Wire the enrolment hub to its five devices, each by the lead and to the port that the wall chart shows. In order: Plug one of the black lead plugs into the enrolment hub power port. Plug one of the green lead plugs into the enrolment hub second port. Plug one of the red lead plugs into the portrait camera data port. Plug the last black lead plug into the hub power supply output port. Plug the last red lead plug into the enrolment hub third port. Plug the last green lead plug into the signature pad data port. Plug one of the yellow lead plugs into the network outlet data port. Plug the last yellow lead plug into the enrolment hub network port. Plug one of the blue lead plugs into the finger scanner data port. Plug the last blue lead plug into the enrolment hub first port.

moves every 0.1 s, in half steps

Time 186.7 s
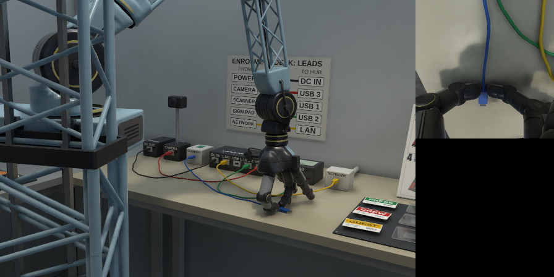C510 R551597540508600499565496576008t500482658i530628654m500513661r470620661e514417529

Ri500497503
hold
hold
hold
R500496500
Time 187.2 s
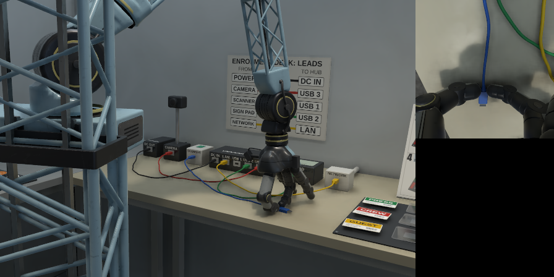C510 R551596540507600499565496576008t500482658i530625657m500513661r470621660e514417529

R500484500
R500464500
R497446501499498502500
R495430511499492502500
R489426526499482502500
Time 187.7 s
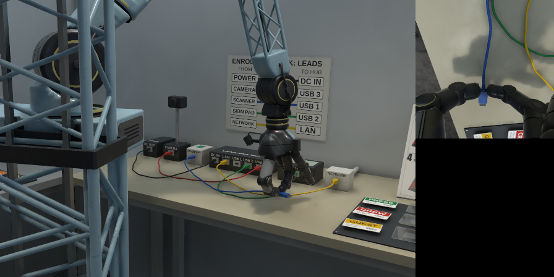C510 R551584542507600499561496579008t500482658i530625657m500513661r470621660e507409525

R476446551501466503500
R465472572501450503500
R462488584499442502500
R461490586499442502500
R461492586499442502500
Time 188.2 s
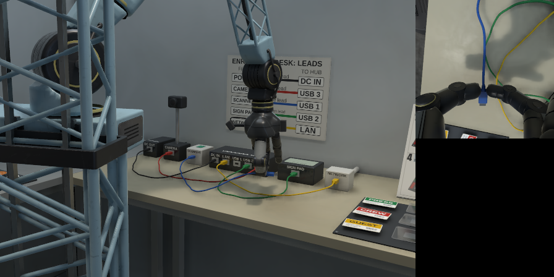C510 R541577562505600502519497598008t500482658i530625657m500513661r470621660e499404527

R464494584499442502500
R463498586499442502500
R459500585499444502500
R462502584499444502500
R462506584499442502500
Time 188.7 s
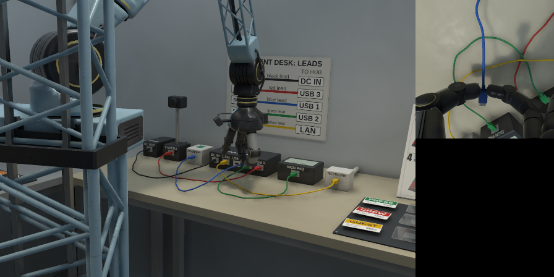C510 R531577584503600502466499594008t500482658i530625657m500513661r470621660e498406534

R463510586499442502500
R461514586499444502500
R461514586499444502500
R462516584500444500500
R466516579500448500500
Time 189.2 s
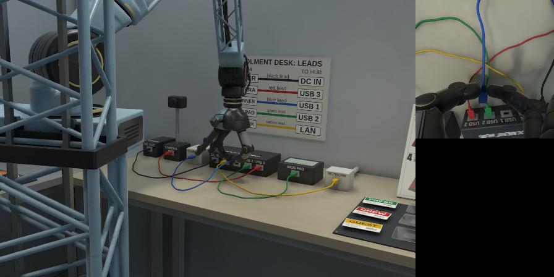C510 R521580604501600502426500567008t500482658i530625657m500513661r470621660e500414543

R470520574500454500500
R489528561500468500500
R504532547502484501500
R511528531
R508518517
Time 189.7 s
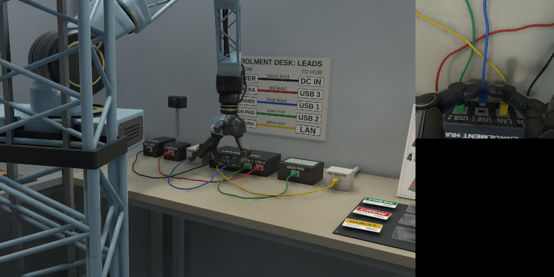C510 R519587620500600501412500547008t500482658i530625657m500513661r470621660e504424552

R504508506
hold
hold
hold
R504498506498498499500
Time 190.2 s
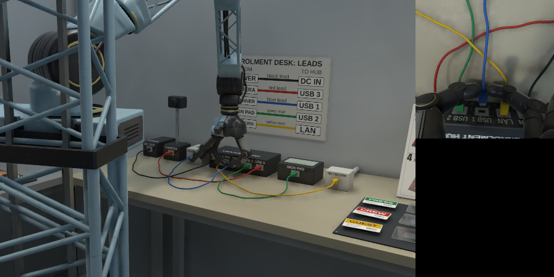C510 R519588620501600502412500547008t500482658i530625657m500513661r470621660e505425552

R508498512
R509500515
R510500513
R508500512
R505504509
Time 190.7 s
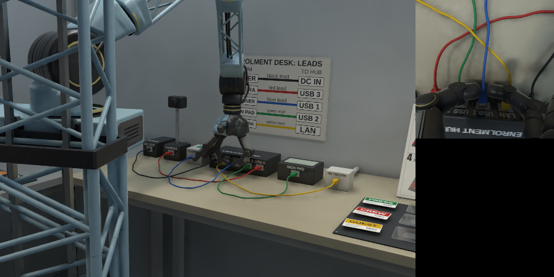C510 R521588623501600501411500546008t500482658i530625657m500513661r470621660e506427554

R501504507
R504504506e506508501
R504502506e506506501
R506500507e504504500
R505498509e502502501
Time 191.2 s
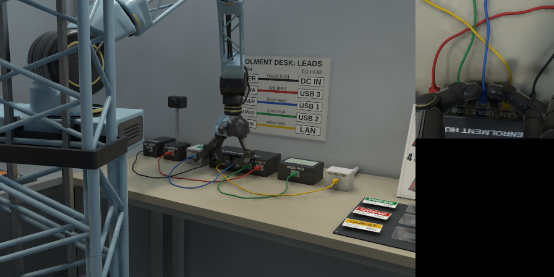C510 R522589624501600501411500546008t500482658i530625657m500513661r470621660e507428554

R506498511e502504501
R508498512e501504503
R510498513e501504503
R509496515501500498500e501504503
R510498517e503506503
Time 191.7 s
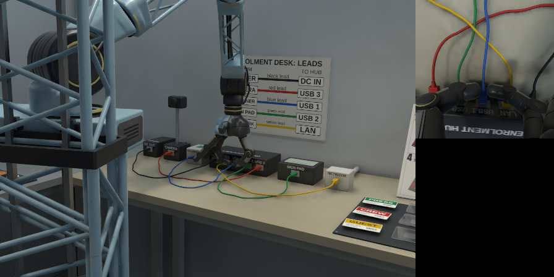C510 R522589625501600501411501546008t500482659i530625657m500513661r470621660e507429554

R512498518r500494505e503506503
R512498518e503506503
Rr500494505e500506504
Rr500494505
Rr500494505
hold
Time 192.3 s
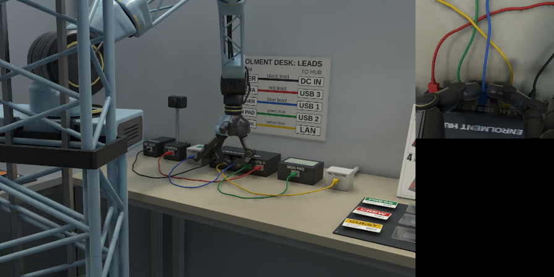C510 R523588626501600501410500544008t500482659i530625657m500513661r470620661e508429554

Rt500515491m500476484r500498502
R509500510t500505497m500491495
R506500507t500499500m500500501r500499500
R504498502m500501500r500499500
R501498498t500499500r500499501
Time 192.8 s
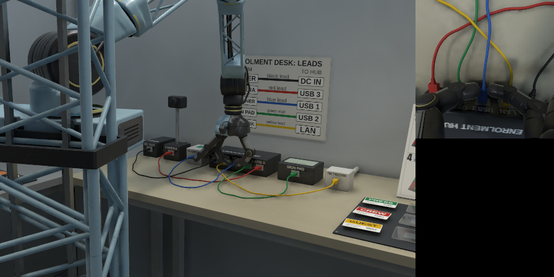C510 R523588626502600502410501544011t500481659i530625657m500514662r470620661e507429554

R499500497t500499500m500501499
R499498497t500496500m500502499
R499500497t500494500m500508499r500499500
Rt500492500m500510499r500502498
Rr500502498
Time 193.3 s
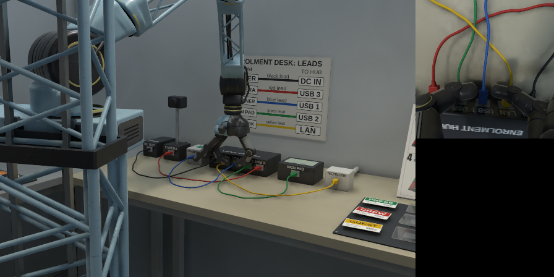C510 R522588625501600501411501546024t500475658i530625657m500522661r470620661e507428554

Rt500497500
Rr500504496
R500498500t500500499m500500499r500505496
R501492498t500496500m500503499r500505495
R497482497t500493500m500506500r500506494
R494468493t500490501m500510500r500506494
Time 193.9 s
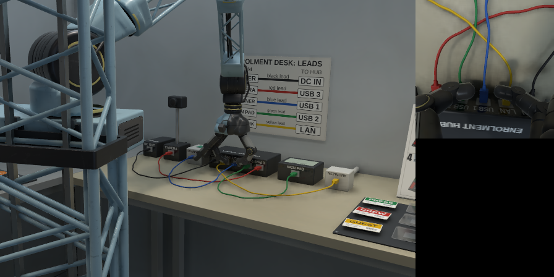C510 R522587625501600501411501546033t500471658i530625657m500527660r470621660e506427553

R492456488t500489506m500511505r500507494
R487442475t500488511m500512510r500505495
R475436461499502502500t500491511m500510511
R466432448
R462434436499502502500t500496504r500502498
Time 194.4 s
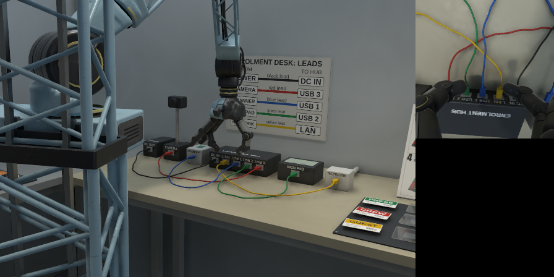C510 R518574618501600501412500547062t500457668i530625657m500542670r470622659e500414543

R460436431497504501500t500496502m500500501
R458436430497504501500t500500499
R458438436497504503500t500502498
R463442438
R468452447
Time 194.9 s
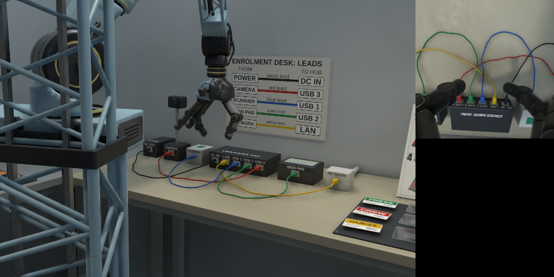C510 R507555599501600501413501550065t500455670i530625657m500543672r470621660e488397527

R474462458499502502500
R480472470
R489482480497502501500
R493492491
hold
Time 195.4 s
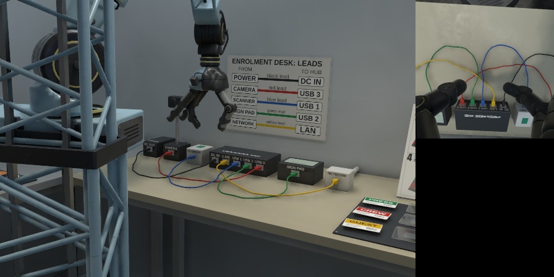C510 R503549592501600500414501551064t500456669i530625657m500543672r470621660e481391520

hold
hold
hold
R500498500
hold
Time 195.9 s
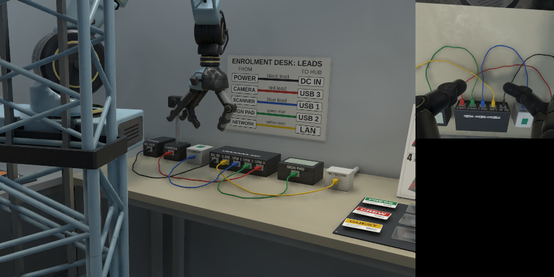C510 R502548592500600500414501551064t500456669i530625657m500543672r470621660e481391520

hold
hold
hold
hold
hold
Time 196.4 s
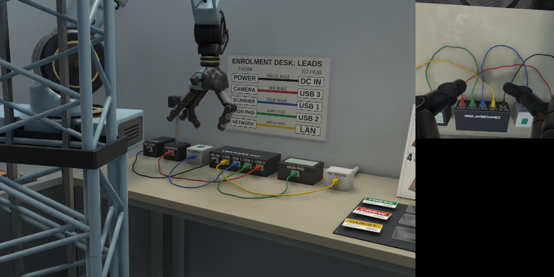C510 R502548592500600500414501551064t500456669i530625657m500543672r470621660e481391520

hold
hold
hold
hold
hold
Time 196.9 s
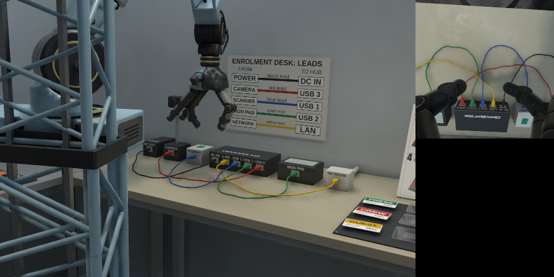C510 R502548592500600500414501551064t500456669i530625657m500543672r470621660e481391520

done
